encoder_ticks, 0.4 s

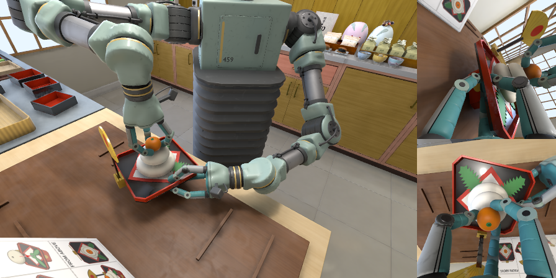R joints 110 58 -111 121 128 -98 76, 404 -284 155, -3 1 -100, 97 25 -3, 35, tips 0 -22 145, 32 -3 143, -1 22 141. L joints 48 9 -71 77 -65 37 -90, 459 -226 75, -5 -99 -12, -1 -12 99, 0, tips 0 11 143, 7 -4 149, -2 -5 145. Torso joints 346. Base. Camera 816 -183 515, -77 10 -63, 8 100 5
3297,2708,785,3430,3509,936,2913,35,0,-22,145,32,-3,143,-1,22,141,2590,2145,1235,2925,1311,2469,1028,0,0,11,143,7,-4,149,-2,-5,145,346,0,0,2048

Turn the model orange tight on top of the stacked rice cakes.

3298,2710,788,3445,3492,937,2913,22,0,-23,145,33,-3,144,-2,22,141,2589,2145,1235,2925,1310,2465,1029,39,0,-14,128,-32,19,108,28,16,112,346,0,0,2048
